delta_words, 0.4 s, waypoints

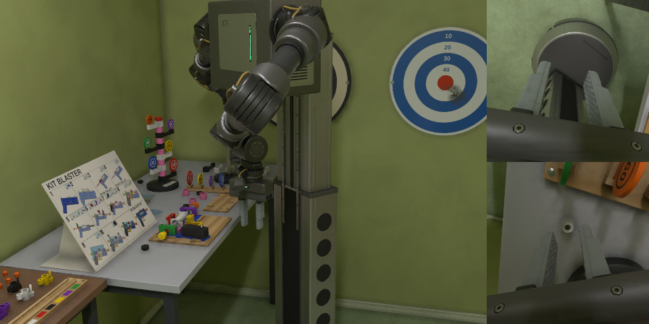R -14 666 2311, 0 100 0, -97 0 -24, 25. L 10 535 1409, 0 100 0, -83 0 55, 37. Base. Camera 716, -1 25 97, 100 3 0

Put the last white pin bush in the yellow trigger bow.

R down 31 tipaway 0 L right 0
